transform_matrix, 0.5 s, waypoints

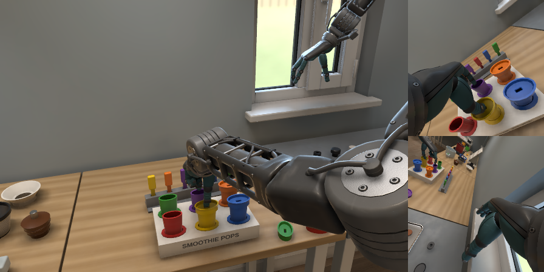R 355 -379 293, 0 0 -100, 91 42 0, 96, tips 15 -12 123, 21 106 124, 4 106 125, -13 107 122. L 533 205 115, 6 -5 -100, -66 75 -8, 35, tips 15 -13 124, 15 -83 125, 6 -44 74, -10 -40 66. Base. Camera 235 801 568, 40 -83 -40, -91 -42 -4
right matrix: -0.417 0.909 -0.003 0.355 0.909 0.417 0.001 -0.379 0.002 -0.002 -1.000 0.293; gripper: 0.096; thumb: 0.015 -0.012 0.123; index: 0.021 0.106 0.124; middle: 0.004 0.106 0.125; ring: -0.013 0.107 0.122
left matrix: -0.753 -0.656 0.058 0.533 -0.658 0.751 -0.049 0.205 -0.012 -0.075 -0.997 0.115; gripper: 0.035; thumb: 0.015 -0.013 0.124; index: 0.015 -0.083 0.125; middle: 0.006 -0.044 0.074; ring: -0.010 -0.040 0.066
base: 0.000 0.000 0.000

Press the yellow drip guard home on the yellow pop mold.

left matrix: -0.758 -0.650 0.050 0.524 -0.652 0.756 -0.054 0.208 -0.003 -0.074 -0.997 0.096; gripper: 0.039; thumb: 0.015 -0.009 0.124; middle: 0.007 -0.044 0.074
